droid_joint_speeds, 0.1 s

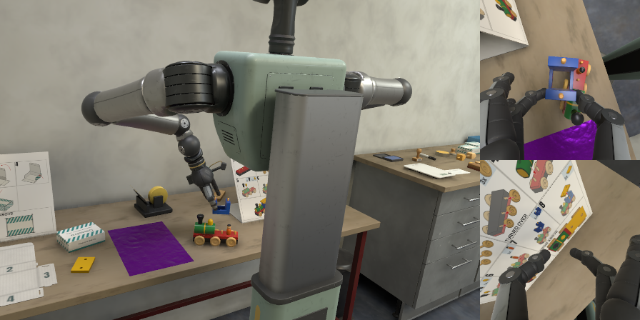R joints 97 85 -120 128 -62 -36 -95, 423 -439 191, 36 -21 -91, -72 -68 -13, 31, tips 0 -25 145, 23 102 129, 0 24 147, -23 103 129. L joints 74 29 -100 108 -57 -5 141, 388 -10 135, -16 -38 -91, -92 38 0, 37, tips 0 29 144, 23 -78 145, 0 -26 146, -23 -82 144. Torso joints 866. Base. Camera -735 571 669, 82 -50 -28, -50 -86 7

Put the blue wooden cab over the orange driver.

[0.00, -0.01, 0.00, 0.00, 0.00, 0.00, 0.01, 0.75, 0.000, 0.000, 0.000, 0.000, 0.000, 0.000, 0.000, 0.000, 0.000, 0.000, 0.000, 0.000, -0.09, -0.03, -0.04, 0.24, -0.02, -0.12, -0.14, 0.82, 0.000, 0.000, 0.000, 0.000, 0.000, 0.000, 0.000, 0.000, 0.000, 0.000, 0.010, 0.003, 0.001, 0.000, 0.000, 0.00]
